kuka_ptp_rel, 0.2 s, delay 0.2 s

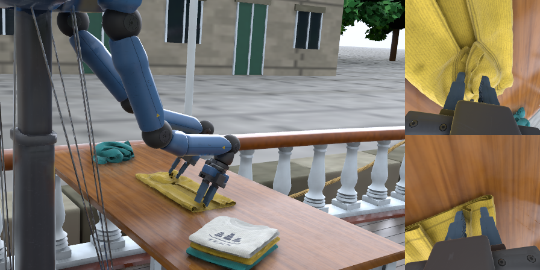R joints -5 16 69 2 -113 96, 421 -178 34, -47 0 -88, -88 1 47, 26. L joints -15 32 44 -9 -106 -107, 488 139 45, -44 27 -86, -73 45 52, 26. Torso joints 771. Base. Camera -525 -1586 612, 54 82 -20, 84 -54 6

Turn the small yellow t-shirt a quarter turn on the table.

R: PTP_REL {A1 -0.01, A2 0.33, A3 0.55, A4 -0.32, A5 1.50, A6 -0.03}
L: PTP_REL {A1 -0.18, A2 0.15, A3 0.79, A4 0.61, A5 1.59, A6 0.30}
